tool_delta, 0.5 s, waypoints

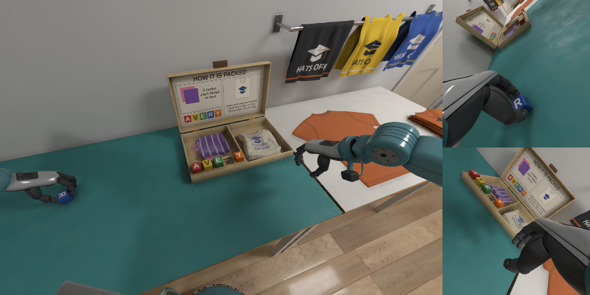R 271 430 317, 0 100 1, -48 -1 88, 37, tips 15 21 124, 21 73 125, 4 73 125. L -534 518 267, 0 100 0, -72 0 -69, 29, tips 16 -25 124, 21 -69 125, 4 -70 125. Base. Head 10 47. Camera 1327, 0 73 69, 100 0 0

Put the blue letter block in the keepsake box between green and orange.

R500500500500500500499t500500500i500500500m500500500 L500500500500500500483t501483496i500511497m500505499 B500500500
